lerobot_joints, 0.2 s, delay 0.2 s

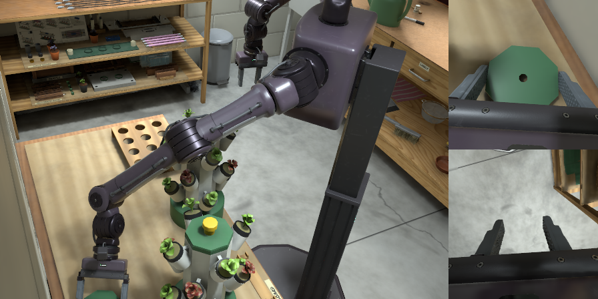R joints 118 61 -132 130 -69 0 -159, 357 -250 221, 0 0 -100, 74 68 1, 55. L joints 62 48 -123 37 -59 -14 29, 360 696 25, -28 65 -71, 92 40 0, 99. Torso joints 844. Base. Camera -155 1260 1138, 28 -73 -62, -91 -42 8
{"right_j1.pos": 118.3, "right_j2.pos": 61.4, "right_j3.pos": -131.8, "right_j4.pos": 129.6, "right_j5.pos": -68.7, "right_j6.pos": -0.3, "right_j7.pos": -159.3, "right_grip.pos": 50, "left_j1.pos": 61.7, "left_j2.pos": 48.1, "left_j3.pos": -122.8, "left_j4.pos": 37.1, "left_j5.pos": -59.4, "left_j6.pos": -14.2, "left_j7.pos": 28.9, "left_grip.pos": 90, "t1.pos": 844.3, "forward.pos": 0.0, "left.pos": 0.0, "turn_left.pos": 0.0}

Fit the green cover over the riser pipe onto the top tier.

{"right_j1.pos": 118.3, "right_j2.pos": 61.5, "right_j3.pos": -131.8, "right_j4.pos": 129.6, "right_j5.pos": -68.7, "right_j6.pos": -0.4, "right_j7.pos": -159.3, "right_grip.pos": 50, "left_j1.pos": 65.3, "left_j2.pos": 51.3, "left_j3.pos": -122.9, "left_j4.pos": 42.8, "left_j5.pos": -61.4, "left_j6.pos": -16.7, "left_j7.pos": 29.4, "left_grip.pos": 83, "t1.pos": 844.5, "forward.pos": 0.0, "left.pos": 0.0, "turn_left.pos": 0.0}
